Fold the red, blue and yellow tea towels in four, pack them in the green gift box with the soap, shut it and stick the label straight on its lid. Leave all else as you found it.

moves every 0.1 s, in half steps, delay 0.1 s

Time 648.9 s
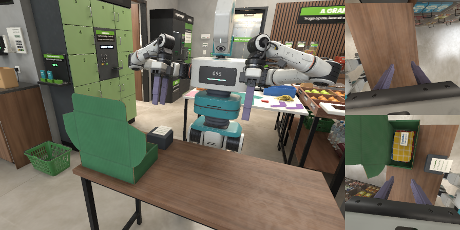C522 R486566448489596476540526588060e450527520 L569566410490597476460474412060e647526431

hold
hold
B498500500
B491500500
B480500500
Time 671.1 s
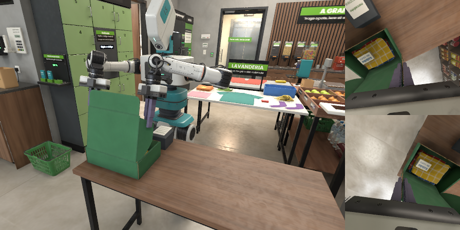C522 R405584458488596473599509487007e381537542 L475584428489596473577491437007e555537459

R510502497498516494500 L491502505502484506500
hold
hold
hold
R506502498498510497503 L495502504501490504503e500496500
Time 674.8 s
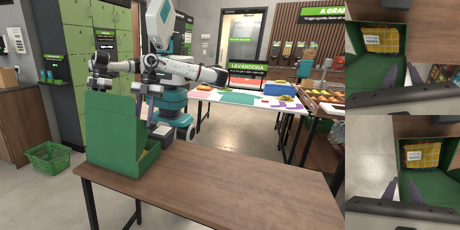C522 R410584456488596473585496447038e384537539 L470584430488595473596505474038e551537458

R498500501500496500500
hold
hold
R502500499500500500515 L500500500500500500515
hold
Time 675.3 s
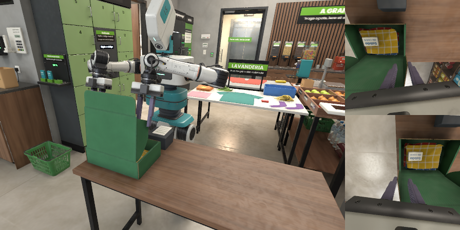C522 R410584457489596473586496449038e384538539 L471584430488596473596504473038e551536458

hold
hold
R500500500500500500515 L498500501500500500515
hold
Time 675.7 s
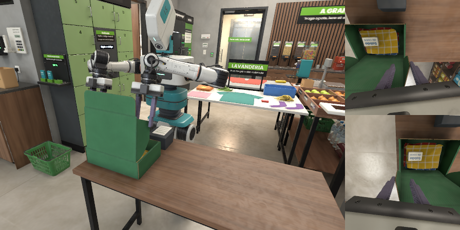C522 R410584456489596473586496449068e384538539 L470584430488596473596504473068e551536458

R500500500500500500515 L500500500500500500514
hold
hold
hold
R498500504498490501492 L504502502500512500493
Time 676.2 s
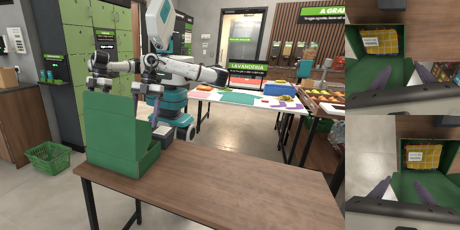C522 R410584456489596473586496449083e384538539 L470584430488596473596504473083e551536458

R496500508498478504485 L508502501499524498486
R496500508497472505500 L510502503499528496500
R495502507495472504483 L508500501499528496479
R495502507495472504500 L509502498500526497500
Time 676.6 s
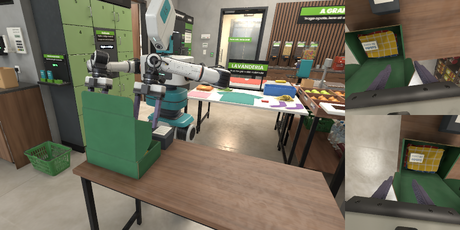C522 R410584458490595470592497461068e381538542 L472584431486596474591502459082e554537458

R494502505495474504493 L509502498499526498490
R494502505497474505500 L510502497498528497500
R492500503497472505493 L509500495499528496493
R491500502495472504500 L508500494499526496500
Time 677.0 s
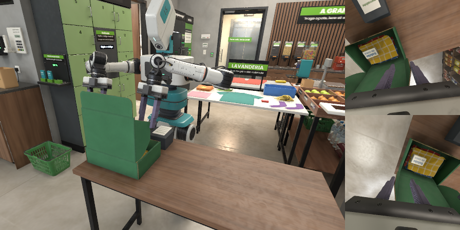C522 R408584459494593465598499481054e377540546 L474584430483596477581500441054e557538459

R491500502495474504493 L506500495499526496493
R491500502495474504500e486500518 L506500495498528497500
R492502499495476504493 L507500492499526498493
R492504496494484502500 L505500491499516498500
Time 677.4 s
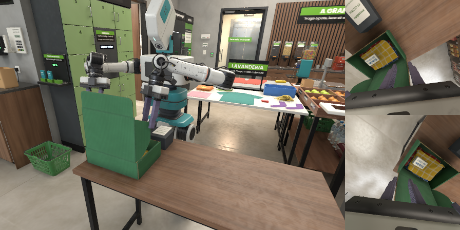C522 R406584459499592460600503505033e373541552 L476584429481596480564497423033e560538460

R492506493493492501493 L501500489499506498493
R491506492492496499500 L500498487500504500500
R491506492492496499493 L500498487500504500492
R490506490492496499500 L501498489
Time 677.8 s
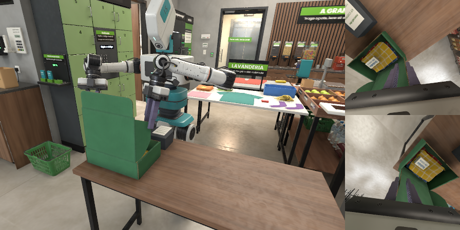C522 R405585458502590456599504511026e372543554 L476584427480596481559496420026e560538459

R490506490492496499493 L500498490500502500493
R491508492492496499500 L500498487500504500500
R492508493492498499500 L499498488
R496504495494498499500
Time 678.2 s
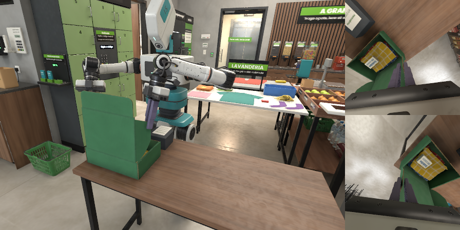C522 R402587456504586449599504514012e370546557 L476584424479596482557497418011e559538459

R499500498
hold
hold
R503498498499514498503 L498498501503488500503
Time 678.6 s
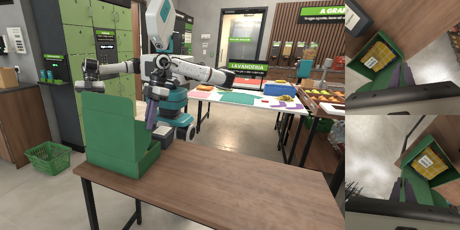C522 R402587455505585448599504515012e370547558 L476584423479596481557496418011e559538459

R506500498498528497500 L495498504503476500500
R510502500498528497500 L493498508501474502500
R511502501499524498497 L493500508500478503495
R513500500499522498500 L493500508498478501500
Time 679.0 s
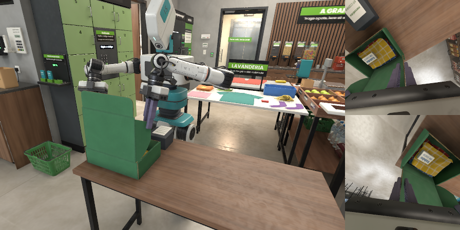C522 R404587455496584447600502495015e371547556 L475583425482596479571498429014e557538459

R513500500499522498500 L492502509498478501500
R512500499497520500500 L492502509500478503500
R510500500498520501500 L493502508500478503500
R512500499499522498500 L492502506498478501500
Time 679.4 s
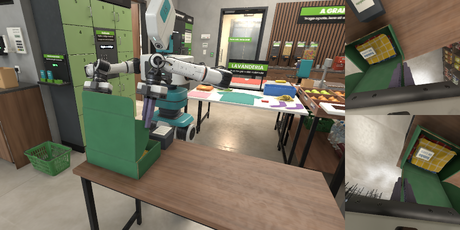C522 R406587455487584447598502478009e373546552 L473584426484596475582499443009e555538459

R512500499499522498500 L491500507498480501500
R512502499497520500500 L491500507500480503500
R510502497497520500500 L492500506500478503500
R512502496499522498500 L491500505500478503500
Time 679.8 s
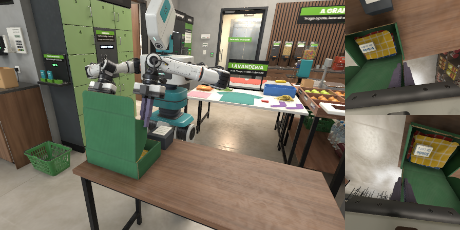C522 R408587455480583448593501464009e376546549 L472584428487595473589500455009e553538458

R510500497499520498500 L491500505500480503500
R506500498499512498500 L494500502500488500500
hold
L500500500
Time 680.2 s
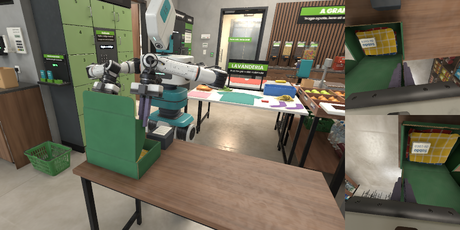C522 R409587454474583450588499453009e379546544 L470584428490595471594500466009e550537458

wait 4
L500502500
hold
hold
hold
R500500500500500500497 L501500502500500500497
R498500501 L503500500
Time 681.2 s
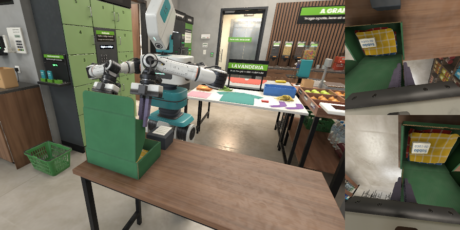C522 R409587454474583450588499453009e379546544 L470584428490595471594500466009e549538458

hold
R502500499500498500497
Re498492501
R503500500500500500500 L500500500500500500497
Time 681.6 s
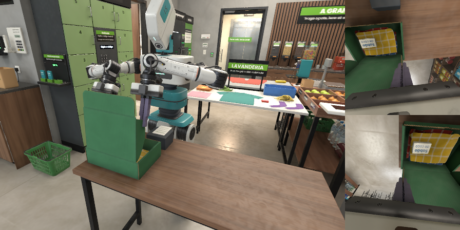C522 R409587454474583450589499453002e379546545 L471584428490595471594500466003e550538458

R501500502500500500506
hold
L500500500500498500506
hold
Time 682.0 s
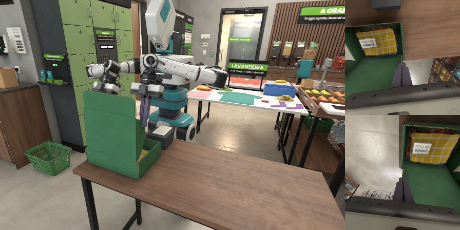C522 R409588455474583450589500454002e379545545 L471584428489595471594500466002e550538458

L500500500500500500500
hold
hold
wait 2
R503506508494500502500 L503506508492500503500e517496502
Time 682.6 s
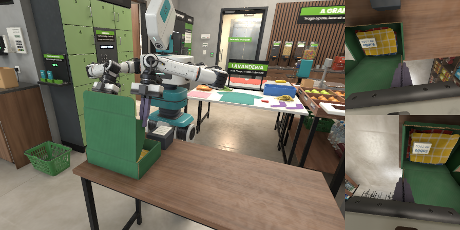C522 R409588455474583450589500454003e379545545 L471584428489595471594500466002e550538458

R507512515487500505500 L507510515487500505500
R508514517485500507500 L508514519485500507500
R507514515485500507500 L508514519485500507500
R507514515485500507500 L508514519485500507500
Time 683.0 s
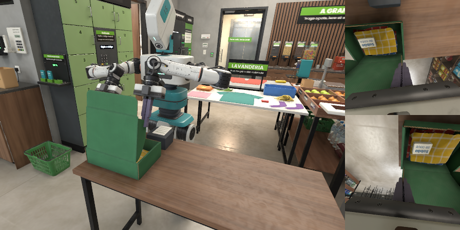C522 R410590457471576442589499453003e376549548 L472586432485591461594501466002e557539459

R507514515485500507500 L506514518485500507500
R507516515485500507500 L506514518485500507500
R507516515485500507500 L508516517487500505500
R505516516487500505500 L507516515487500505500
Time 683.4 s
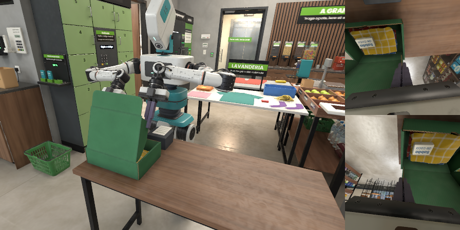C522 R412592460467567434589498454003e375552551 L474589435481585451594502466002e560541460

R507518515487500505500 L507516515485500507500
R505518513485500507500 L507518515485500507500
R505518513485500507500e501518507 L507518515487500505500
R504520512487500505500e502518506 L507518515487500505500
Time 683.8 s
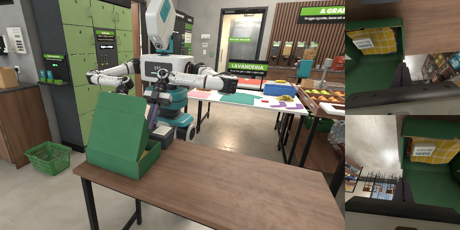C522 R413596464464556426589497454003e374558554 L475593438476577441594503466002e564545461

R506518511488500504500e504520505 L505518513487500505500
R503512508494500502500e502514503 L502510509
R502506503500500500500e502502499
hold
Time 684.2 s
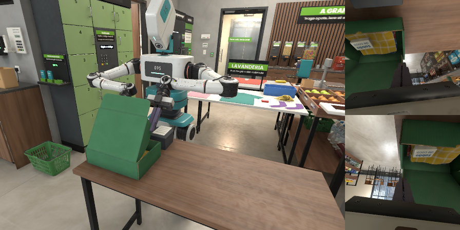C522 R414598466461547421589496454003e374561555 L476596441473570433594503466002e565548461

hold
R503512508495500504500 L502510506494502502500
R503522513489500506500 L504520512488502504500
R504526512487500505500 L507522515485502507500
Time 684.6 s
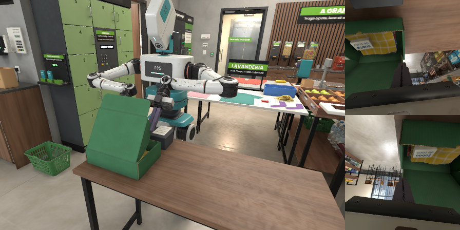C522 R414599466461545420589496454003e374562555 L476597441473568432594503465002e565549461

R504524512487500505500 L505520513487500505500
R503524510487502505500 L503520510487500505500
R502524509487502505500 L503522510487500505500
R503524508488500507500 L503522510485500507500
